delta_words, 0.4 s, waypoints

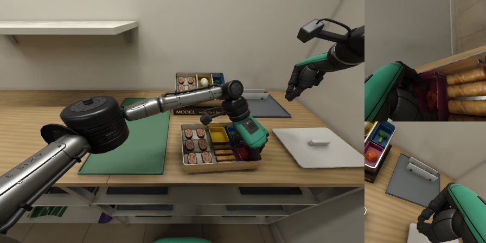R 337 197 339, -1 100 1, 26 0 97, 0, tips 14 38 124, 18 49 125, 6 44 71, -10 41 64, -22 39 57. L 218 362 246, 23 97 13, -53 1 85, 26, tips 15 -19 125, 15 -75 125, 6 -43 73, -10 -41 64, -22 -40 58. Base. Head 0 34. Camera 401, 0 67 74, 100 0 0

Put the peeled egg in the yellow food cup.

R right 0 tipaway 0 open 1t500504499i499502500m500500500r500500501l500500501 L up 10 tipaway 1 tipleft 1 open 1t500500500i500500500m500500502r500500501l501501502 B500500500 E504496
